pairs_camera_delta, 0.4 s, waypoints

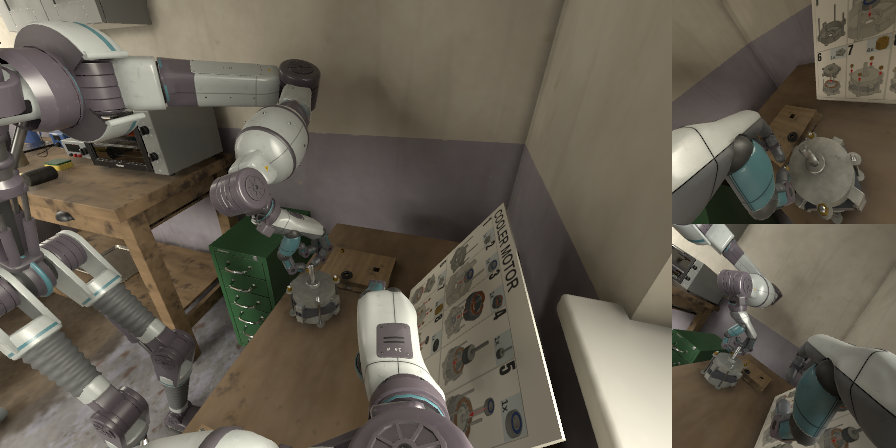R 62 164 439, 10 42 90, 7 -91 42, 19, tips 24 31 133, 25 86 135, 8 54 93. L -67 105 731, 4 87 49, -81 32 -50, 4, tips 25 -41 133, 27 -75 135, 9 -54 89. Base. Camera 535, -4 -86 -51

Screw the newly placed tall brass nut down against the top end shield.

R: position x=+0 y=+0 z=+0 thumb thumb_x=+0 thumb_y=-1 thumb_z=+0 index index_x=+0 index_y=+0 index_z=+0 middle middle_x=+0 middle_y=+1 middle_z=+0 | L: position x=-1 y=+1 z=-1 rotation rx=+0.0 ry=-23.0 rz=-13.7 grip=-1 thumb thumb_x=+0 thumb_y=+0 thumb_z=+0 index index_x=+0 index_y=+0 index_z=+0 middle middle_x=+0 middle_y=+0 middle_z=+3 | base forward=+0 left=+0 turn_left=+0.0
